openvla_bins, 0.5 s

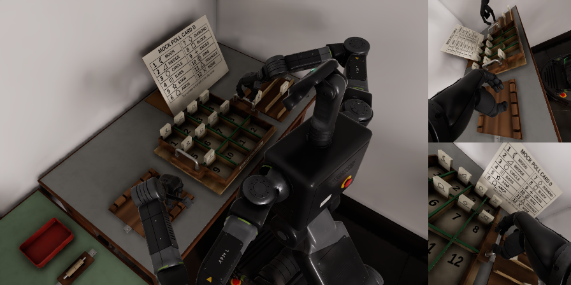R 137 -192 1469, 0 64 77, -81 -45 37, 28, tips 15 26 124, 24 68 125, 7 68 126, -10 40 66, -21 39 59. L -130 183 1126, -1 63 77, -28 74 -61, 30, tips 15 -25 124, 24 -70 125, 7 -69 125, -10 -41 66, -22 -39 60. Base. Camera 1150, 1 -64 -77

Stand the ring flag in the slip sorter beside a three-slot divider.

170 89 188 128 130 131 74 128 128 128 128 128 128 128 128 128 128 128 128 128 128 128 128 128 128 128 128 128 80 128 128 128 128 128 128 128 128 128 128 128 128 128 128 128 128 128 128
